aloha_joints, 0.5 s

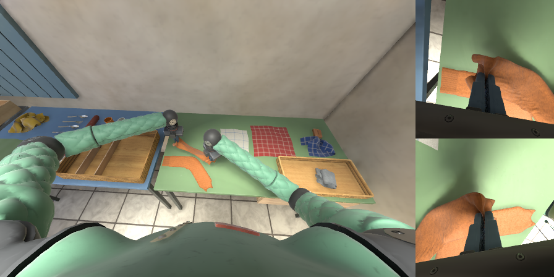R joints 22 23 -51 115 33 -108 117, 557 -20 923, 1 0 -100, -85 -53 -1, 3. L joints 54 46 -80 104 62 -80 57, 694 209 924, 0 -1 -100, -2 -100 1, 3. Torso joints 916. Base. Head 0 52. Camera 138 2 1667, 61 0 -79, 0 -100 0
[0.949, 0.806, -1.397, 1.821, 1.083, -1.397, 0.996, 0.03, 0.389, 0.402, -0.894, 2.013, 0.571, -1.891, 2.046, 0.03, 0.916, 0.000, 0.000, 0.000, 0.000, 0.907]

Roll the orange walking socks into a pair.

[0.942, 0.809, -1.398, 1.835, 1.076, -1.398, 1.008, 0.02, 0.378, 0.409, -0.895, 2.025, 0.568, -1.891, 2.048, 0.03, 0.916, 0.000, 0.000, 0.000, 0.000, 0.907]
